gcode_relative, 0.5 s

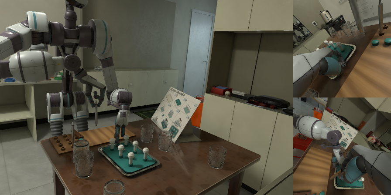R 429 40 242, 1 2 -100, 25 97 2, 0, tips 22 44 153, 25 72 154, 9 55 79. L 461 176 24, 2 -2 -100, -91 41 -3, 0, tips 45 -95 117, 40 -137 148, 8 -50 80. Base. Camera 1494 -330 572, -81 53 -24, 53 85 7

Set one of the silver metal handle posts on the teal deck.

T1 G91 G1 X86.5 Y55.5 Z35.1 A0.9 B-0.6 C0.0 S0.0
T2 G91 G1 X0.2 Y0.1 Z-1.7
T2 M100 (index) -0.2 2.8 1.2
